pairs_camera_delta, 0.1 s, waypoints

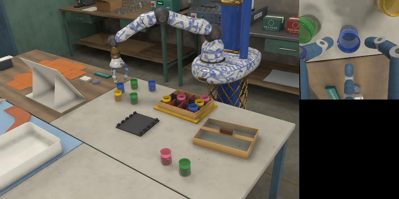R -196 -131 1949, 8 88 47, -98 17 -14, 61, tips 0 -38 147, 33 19 147, -33 19 147. Base. Camera 887, -8 -88 -47

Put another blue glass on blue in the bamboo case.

position x=+1 y=+15 z=+7 rotation rx=+0.0 ry=+0.0 rz=+0.1 grip=-5 thumb thumb_x=+0 thumb_y=+3 thumb_z=-1 index index_x=-3 index_y=-2 index_z=-1 middle middle_x=+4 middle_y=-2 middle_z=-1 | base forward=-1 left=+1 turn_left=+0.0
